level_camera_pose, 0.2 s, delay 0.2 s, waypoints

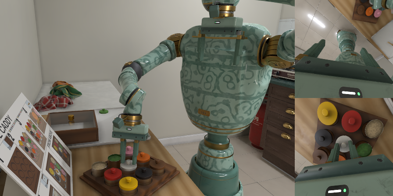R -54 407 679, -5 97 -24, -98 0 19, 28. L 219 73 719, 0 100 1, -70 -1 71, 110. Base. Camera 1296, 1 27 96, 100 -2 0
R486602420495597476402500519028 L555518430500600501430499571110 B500500500

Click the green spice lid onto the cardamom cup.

R483594430495597476402499520028 L555518430500600500429500571110
